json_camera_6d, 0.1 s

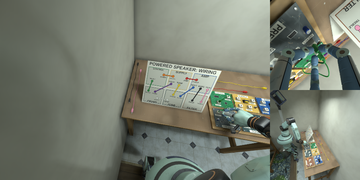R 560 144 720, -17 -11 98, -21 -97 -14, 16, tips 0 -11 144, 16 8 146, -17 9 146. Base. Camera 754, 0 -54 -84
{"arm": {"position": [0.560, 0.144, 0.720], "rotation": [-0.962, 0.230, -0.146, -0.209, -0.967, -0.144], "gripper": 0.016, "thumb": [0.000, -0.011, 0.144], "index": [0.016, 0.008, 0.146], "middle": [-0.017, 0.009, 0.146]}, "base": [0.000, 0.000, 0.000]}

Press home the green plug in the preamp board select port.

{"arm": {"position": [0.565, 0.142, 0.688], "rotation": [-0.962, 0.228, -0.149, -0.209, -0.969, -0.131], "gripper": 0.027, "thumb": [0.000, -0.020, 0.146], "index": [0.018, 0.011, 0.147], "middle": [-0.019, 0.011, 0.147]}, "base": [0.000, 0.000, 0.000]}
